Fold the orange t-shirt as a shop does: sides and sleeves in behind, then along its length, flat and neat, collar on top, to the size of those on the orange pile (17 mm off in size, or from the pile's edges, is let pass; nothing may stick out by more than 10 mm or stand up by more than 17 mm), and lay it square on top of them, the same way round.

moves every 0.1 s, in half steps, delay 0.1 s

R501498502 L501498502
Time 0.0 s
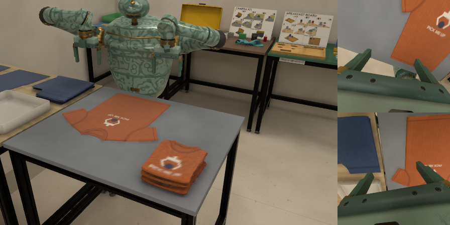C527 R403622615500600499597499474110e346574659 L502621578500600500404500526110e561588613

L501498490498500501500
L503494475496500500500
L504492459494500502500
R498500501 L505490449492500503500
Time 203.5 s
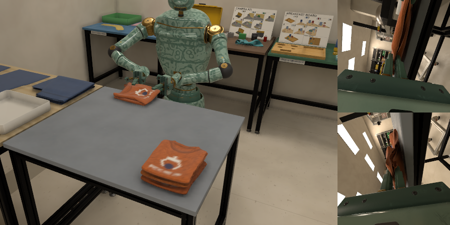C527 R454665651483500401500600500008e413646753 L483665637436500423500600500007e588646672

R500474500 L500472500
R498472497 L499472498
R497470495 L497470495
R495470492 L496470491
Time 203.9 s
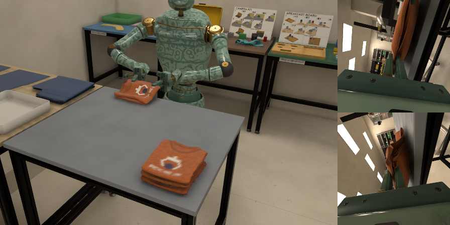C527 R454660650483500401500600500008e412644752 L483660637436500423500600500007e589644671

R495468489 L495470489e496480491
R495472489 L494472487e496480491
R494472487 L494472487e496482491
R494476487 L494476487
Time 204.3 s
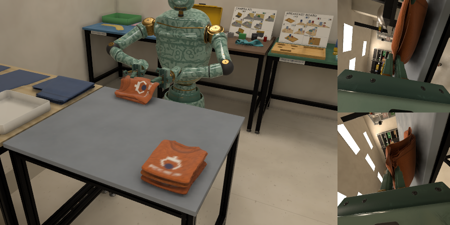C527 R452653647483500401500600500008e411641751 L482653634436500423500600500007e588640669

R494476487 L493476485
R494478487 L493478485
R493480485 L494480487
R493484485e499480491 L496484486
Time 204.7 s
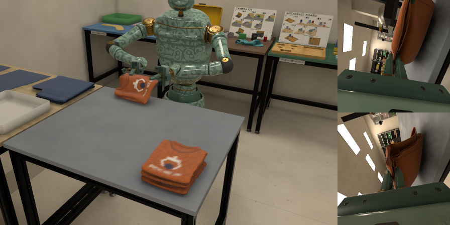C527 R451648644483500401500600500008e411637749 L480648630436500423500600500007e587637667

R494486487e499482491 L494484487
R496488491 L495486489
R495490492 L496490491
R497492495 L498494497
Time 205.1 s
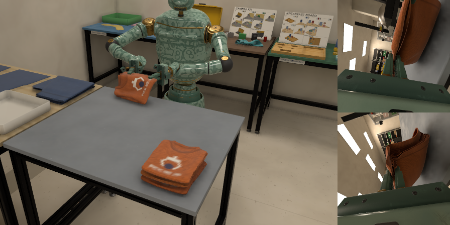C527 R450646641483500401500600500008e411635748 L479646627436500423500600500007e586635667

hold
R501498502 L501498502
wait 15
R501496502 L501496502
R501484502e509520513 L501486502e504518514
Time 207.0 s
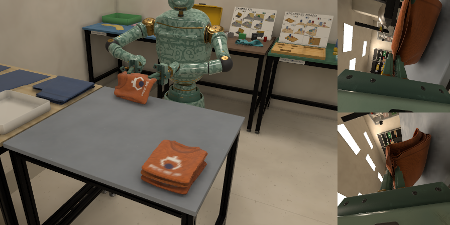C527 R449645641483500401500600500008e411634747 L479645627436500423500600500007e586635667

R502468503e519530526 L501468502498500501500e506530532
R500454504498500501500e527522530 L503452505e504522540
R500444504e532510527 L503444505498500501500e500510540
R499446503e530498521 L501446502e498500537
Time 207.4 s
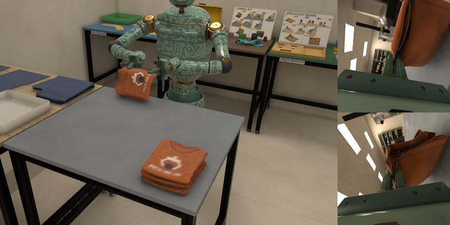C527 R449637641483500401500600500008e414639752 L479637628436499423500600499007e587639672

R501456502e527490516 L500456500e495490532
R500458500e527486516 L501460502e495486529
R501460502e526484514 L501462502e495484529
R501460502e528484513 L502460499e493484530
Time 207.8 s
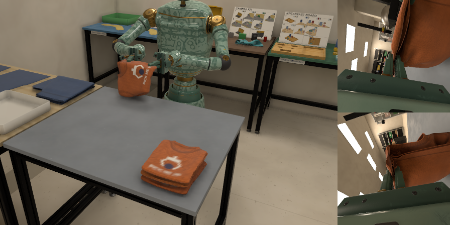C527 R449627641483500401500600500008e420637756 L479627628436499423500600499007e586637679

R500464500e530486514 L501462502e490486533
R500470500e533488514 L500470500e490488535
R500482500e533496514 L500484500500500500500e487496535
R498496501e525508510 L500498500e490508525
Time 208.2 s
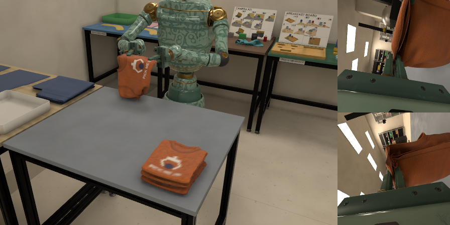C527 R449620641483500401499600500008e429633759 L479620627436499423500600499007e583633688

Re511510502 Le495510510
hold
hold
hold
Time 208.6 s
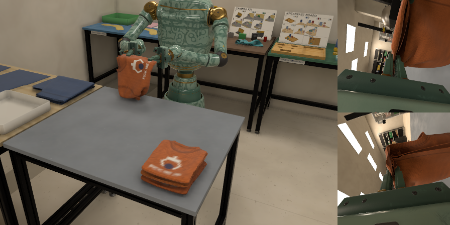C527 R449621640483500401500600500008e430634760 L478621627436500423500600500007e582635690

hold
R500498500
hold
hold
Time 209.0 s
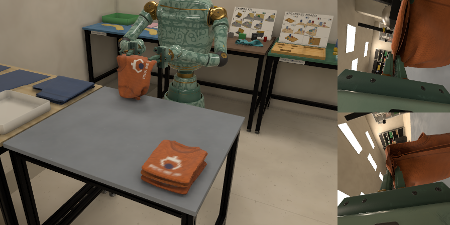C527 R449621641483500401500600500008e430634760 L478621627436499423500600500007e582635690

hold
hold
L501498502
hold
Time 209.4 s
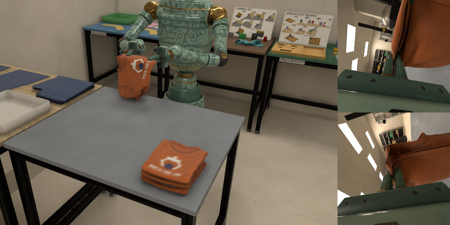C527 R449620641483500401500600500008e430634760 L478621627436499423500600500007e582634690

hold
hold
hold
hold
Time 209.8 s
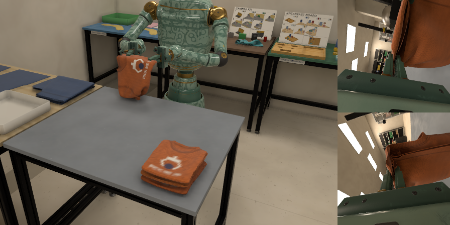C527 R449620641483500401500600500008e430634760 L479621627436499423500600500007e583634690

hold
hold
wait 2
R496494491 L496494491
R491490482 L493490481
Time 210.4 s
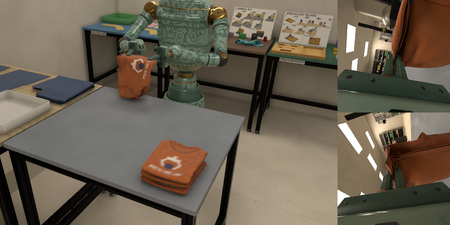C527 R449620640483500401500600500008e430634760 L478620627436499423500600500007e583634690

R490490478 L490490478
R489490476502500499500 L489488476
R489490476 L489490476502500499500
R489490476 L489490476
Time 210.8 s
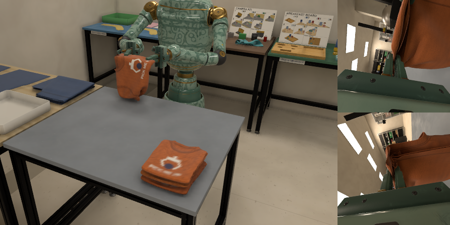C527 R447618635483500401500600500008e431631756 L476618621436500423500600500007e580632688

R489494476 L489494476
R489494476 L489494476
R489496476 L489496476
R488498474 L488498474
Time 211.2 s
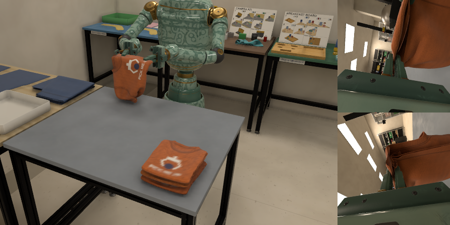C527 R444617629483500401500600500008e432628752 L473617616436500423500600500007e576628686

R488500470 L488500470
R485500467 L487500468
R485504467 L485504467
R485504469 L487506468
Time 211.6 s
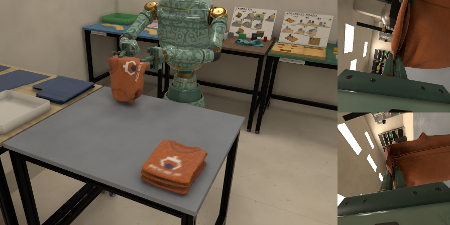C527 R441618622483500401500600500008e434625747 L470618609436500423500600500007e570625684

R488506474 L488506474
R491508482 L493506481
R495512492 L496510491
R500516500 L500518500
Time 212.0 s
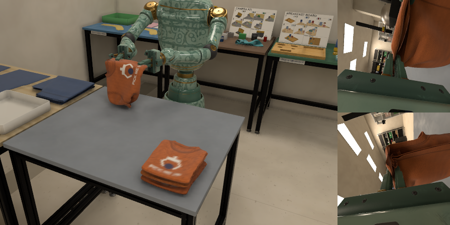C527 R438620616483500401500600500008e438623743 L467619603436500423500600500007e564623684

R503524505 L503526505
R503532508 L504530507
R501534509 L504534509
R505534511 L505536511
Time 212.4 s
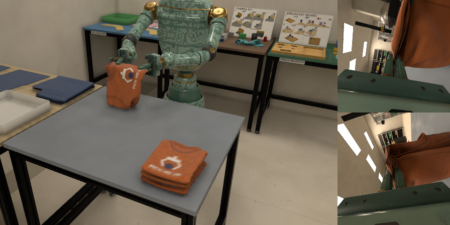C527 R439626617483501401500600501008e441626743 L468626604436500423500600500007e563626687

R507534515 L507536515
R509534518 L509534518
R510534522 L510532522
R512534526499500498500 L512534526
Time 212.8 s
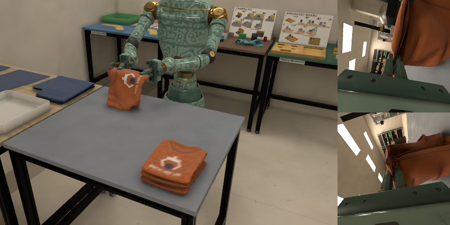C527 R441635621483501401500600501008e444633747 L470635608436500423500600500007e564633692

R511536528e506530527 L514536529e519528519
R513536532e504530528 L515536531
R513534532e507530529 L513534532
R514532529e510528527 L512532530
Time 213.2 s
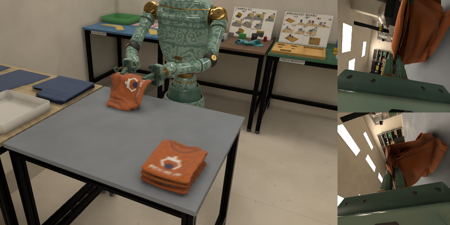C527 R443643628483501401501600500008e445640754 L473643614436500423500600500007e569639696

R514532529e512526526 L514532529
R511532528e512526526 L514532529
R512530530e511524528 L512530530
R514528529e510524527 L514530529
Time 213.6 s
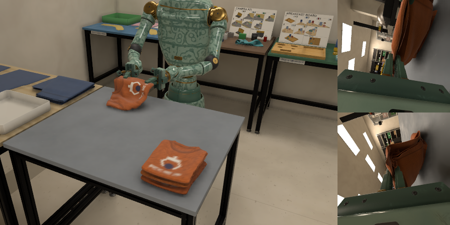C527 R446650633483501401501600501008e447644758 L475650620436500423500600500007e571644701

R512530530e512522526 L512530530
R512530530e513520527 L514530529
R513526527e512518526 L513526527
R513526527e511518524 L513526527
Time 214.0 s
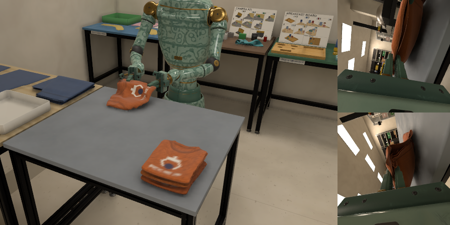C527 R449657639483501401501600501008e449649765 L478657626436500423500600500007e574649706

R511524524e510516522 L511524524
R510522522e509512518 L510522522
R510520522e509510518 L510522522
R509520521e508510516 L509520521
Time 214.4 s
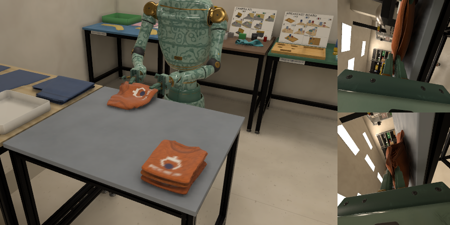C527 R451662644483500401500600500008e451652770 L480662631436500423500600500007e577652711

R509520518500502500500e505510516 L510520520
R509518518 L509518518
R508518516 L506516517
R505516516 L506514517
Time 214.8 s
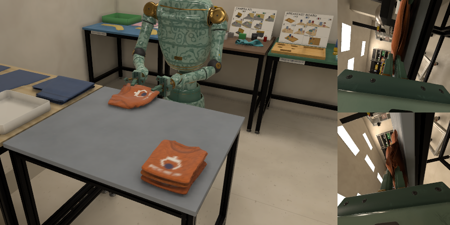C527 R453667648483501402501600500008e453654773 L482667635436500423500600500007e579654714

R505516516 L507514515
R506514513 L506514513
R504506507 L503508508
L502502503
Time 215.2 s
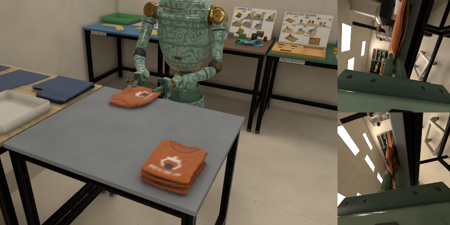C527 R454670651483500402500600500008e453656776 L484670638436500423500600500007e580655717

hold
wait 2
R501500502498498501509 L500498500500500500511
R501500502498498501525 L500500500500500500526
hold
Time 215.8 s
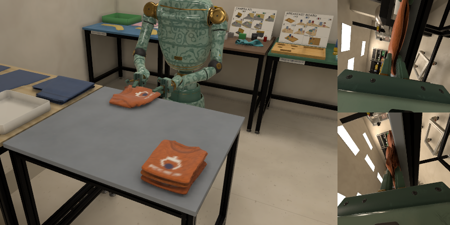C527 R455670651483500401500600500016e453655776 L484670638436500423500600500018e580655717

R500500500500500500514 L501500502499500498515
L501500502
R501502502500500500516 L500502500500500500515
R501504502 L500504500
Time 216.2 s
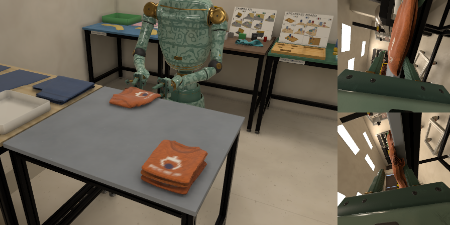C527 R454671651483500401500600500047e453655776 L484671638436500423501600500048e580655717

R501504502500500500512 L499504503500500500513
R502504503 L500504504
R502504506 L503506505
R503504508 L504504507
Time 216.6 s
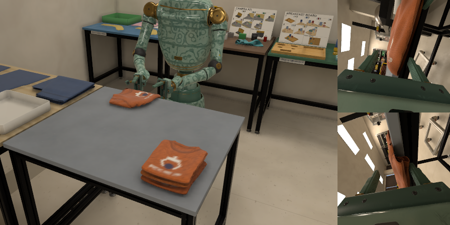C527 R455672652483500401500600500075e453656776 L484672639436500423500600500076e580655717

R504502509 L505502511
R505502516 L508502516
R505500523500500500505 L510502520500500500504
R507500529 L514500525
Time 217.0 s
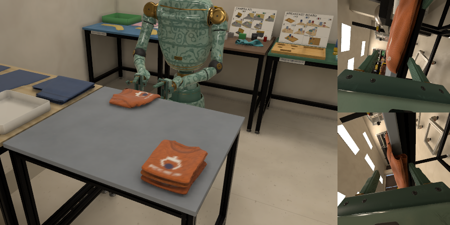C527 R456673654483500401500600500075e453656778 L485673641436500423500600500076e582656718

R508500535 L518500531
R512498540500500500497 L520498535498500501497
R512498540 L520498535
R506500524 L512498523
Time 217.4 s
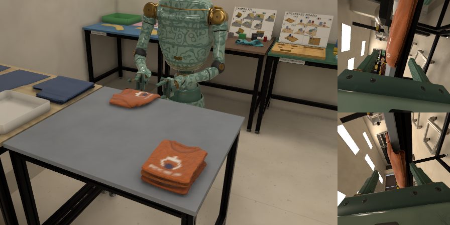C527 R458673662484500401500600500080e453658786 L489673647436500423500600500077e587658723

R503500508
hold
hold
hold
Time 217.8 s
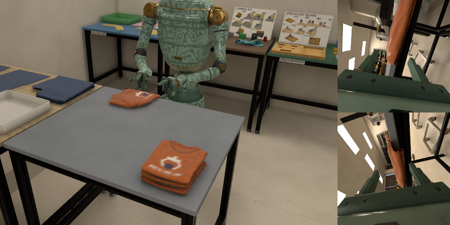C527 R458673665484500401500600500077e453659789 L490673650436500423500600500077e589659725

hold
R499498503498502501500 L501500502491500489497
R496498505 L502500506482500476493
R493500507 L501498509477500472500
R489500509 L498498508476500470496
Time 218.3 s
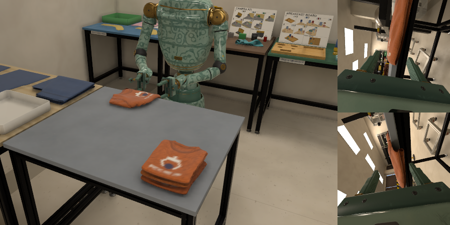C527 R458673665483499401500600499077e454659789 L490673650436500423509599493070e589659725

R488500510 L495498508476500470500
R483498511 L497498509477500472496
R480498513 L497498509477500472500
R478498514 L495498510477500472496
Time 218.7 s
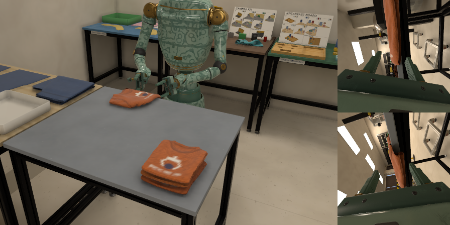C527 R455673668483499402500600499077e451658792 L490673652436501423533590473062e590658725

R474500515 L492498510475500473500
R472500516 L492498510475500473497
R470498517 L490498511477502472500
R470498517 L489498509477500472496
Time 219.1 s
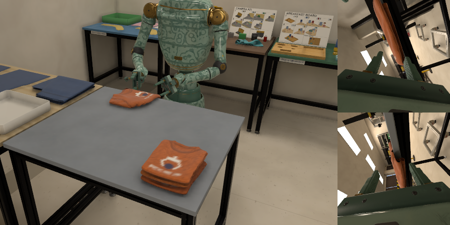C527 R449673671483500402500600500077e447657795 L488673655436500423551575458055e589658724

R469500518 L488498510477500472500
R469500518 L486498511477500472496
R468498516 L486498511477500472500
R468498516 L486498511477500472496
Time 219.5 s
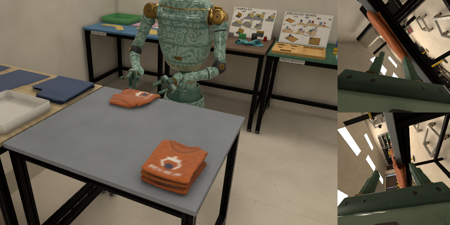C527 R443673674483500402500600500077e443656798 L486672656436500423564556447047e588658723

R470500517 L485496510477500472500
R470500517 L485498510477502472496e491494487
R473500513 L485498510477502472500
R474500512 L485496510476500470497
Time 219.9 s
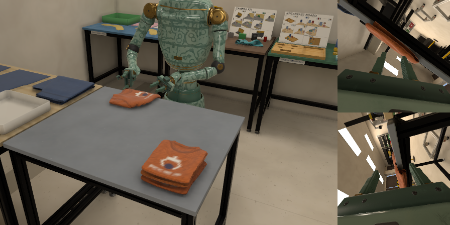C527 R436673678483499401500600499077e438654801 L482672659436500423573531439039e586657722

R477498512 L483498511477500472500
R479498511 L480498510477500472500
R484500508 L481498507475500473500
R487500506 L482498509477500472500
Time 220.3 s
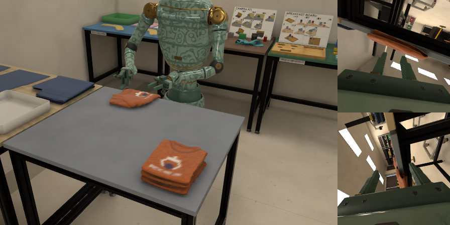C527 R431673680483499402500600499077e435651803 L478672661436500423577503436036e583657721

R491500504 L482498509477500472500
R493498504 L481496507477500472500
R497498502 L481496507477500472500
L483498506477500472500
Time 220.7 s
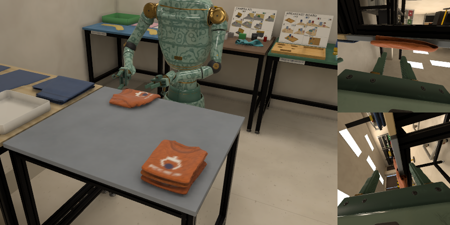C527 R428673681483499402500600499077e433650804 L474671663436500423575474438036e579656720

R499500498 L484498505477502472500
L483496504477502472500
L483498504477500472500
R502498499 L484498505477500472500
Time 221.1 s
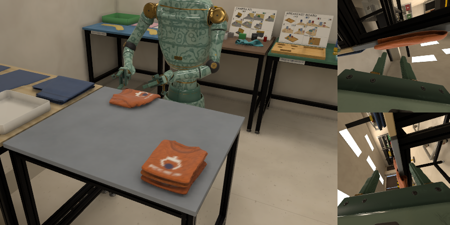C527 R428673681483499402500600499077e433650804 L470671664436500423566448445036e576655718

R501498497 L486498504477500472500
L485498503477500472500
R499500498 L485498503477500472500
L487498501477500472500
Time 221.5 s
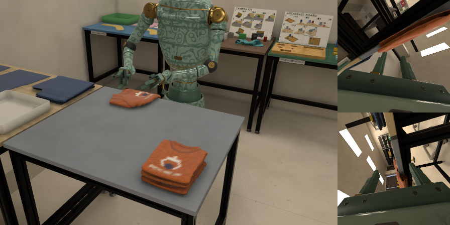C527 R428673681483499402500600499077e433650803 L467671664436500423552426457036e572654717

R499498498 L488500500477500472500
R499498498 L490498499477500472500
R499498498 L490496499477500472500
R499500498 L492498498477500472500
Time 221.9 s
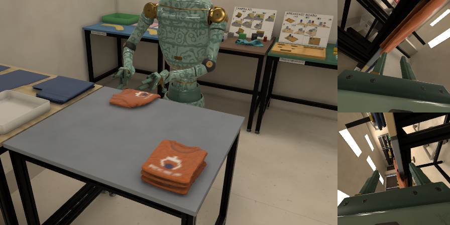C527 R427673680483499402500600499077e433650803 L464670664436500423534410472036e569653715

R499500498 L492498495477500472500
R501500497 L493500497477500472500
R501498497 L495500496476500470500
R499498498 L497498495478500474500
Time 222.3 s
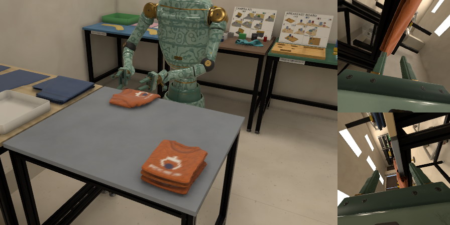C527 R427673680483499402500600499077e433650802 L462670664436500423513401489036e567651713

L499498498487502484500
R500500500
L500498500500500500500
hold
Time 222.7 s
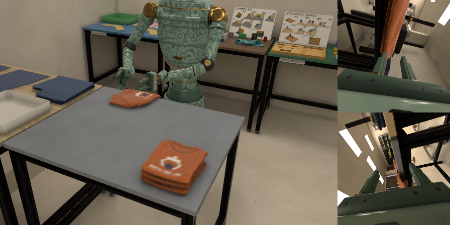C527 R427673679483499402500600499077e433650802 L462670663436500424501400500036e567650712

L500500500500500500505
L498504501497500502500
L497508502492500503500
L494508502491500504500
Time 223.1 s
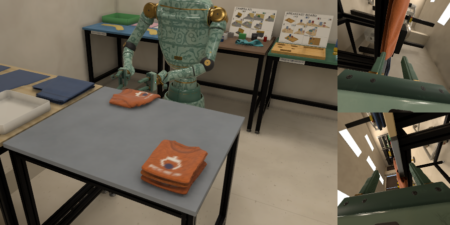C527 R427673679483499402500600499077e433650802 L461671663436498423501400502041e565650712

L493508500491500504500
L494508499491498504500
L494506499491500504503
L493506497491500504500
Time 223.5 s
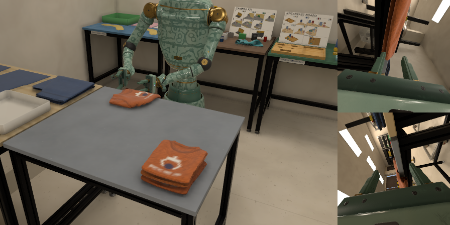C527 R427673679483499402500600499077e433650802 L460673663436491423504400508041e562650713

L492504495491500504500
L492502495493500504500
L491500494493500504500
L490498488494500502500
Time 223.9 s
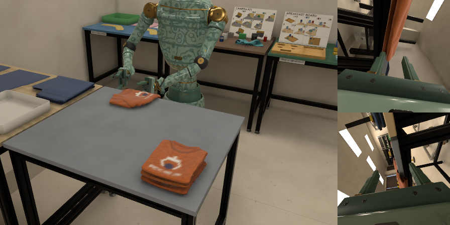C527 R427673679483499402500600499077e433650802 L458674662437484424507401515044e556648715

L487498484496500500500
L487500484497500502500
L491498487495500503500
L493496490
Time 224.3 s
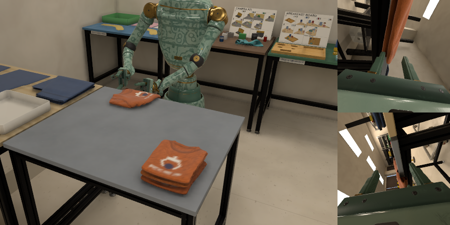C527 R427673679483499402500600499077e433650802 L456674659437479425509402519044e549645716

hold
L499494498505498497500
L499490498508498497500
L501486497508500497500
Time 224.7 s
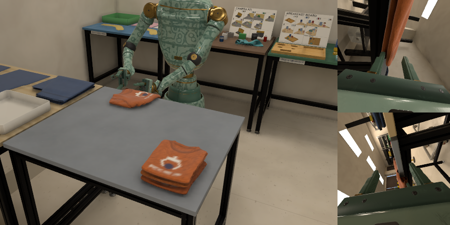C527 R427673679483499402500600499077e433650802 L455673657437479425509402520044e547644716

L502484499508500495500
L502484499508500495500
L500486500508500497500
L500486500509500496500
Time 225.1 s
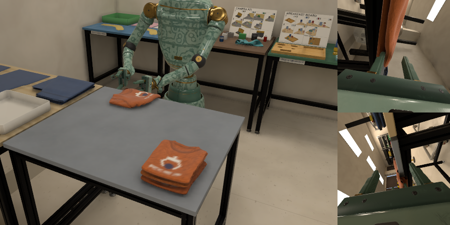C527 R427673679483499402500600499077e433650802 L455670657437486424506401513044e553646712

L500484500511500495500
L500486500511500495500
L501486497509500496500
L499486498508502497500
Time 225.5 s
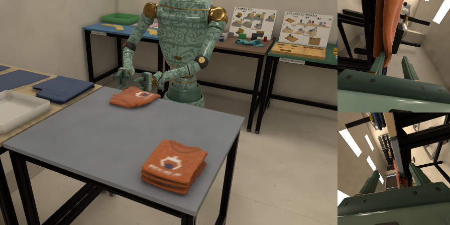C527 R427673679483499402500600499077e433650802 L454667657437495423502400505044e557646711

L499490498508500497500
L498490497
L497490499
L498492497
